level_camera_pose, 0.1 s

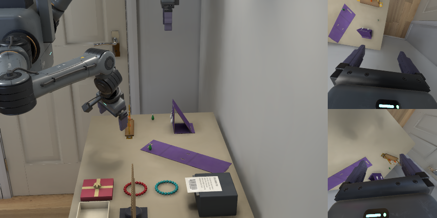R -184 645 1330, -3 87 50, -72 -36 59, 94. L 11 394 1668, 0 100 0, -6 0 100, 94. Base. Camera 798, 0 42 91, 100 1 0
R454661583497587550428464559094 L503598667500600500494500600094 B500500500

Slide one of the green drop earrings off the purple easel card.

R453661586494589545419470549094
